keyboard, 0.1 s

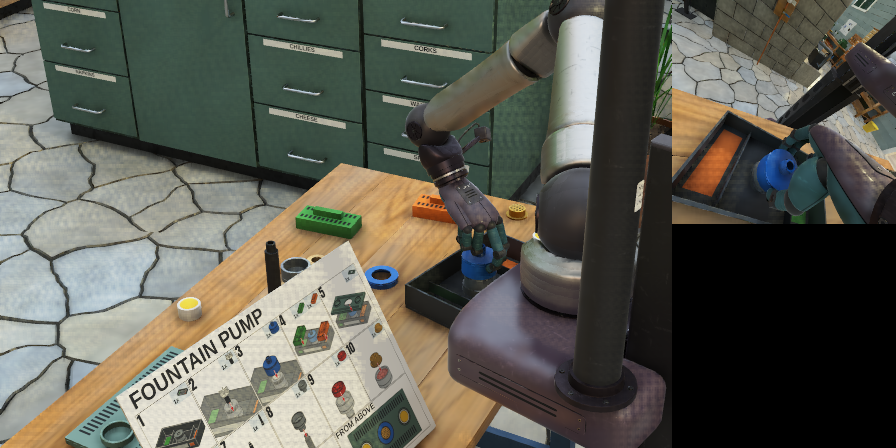R 202 942 1496, 0 100 0, 61 0 -79, 53, tips 15 13 124, 24 80 125, 6 81 125, -10 40 64, -21 39 57. Base. Camera 1017, -2 50 86, 100 4 0

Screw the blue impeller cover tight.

> a1 f1 s1 e11 x15
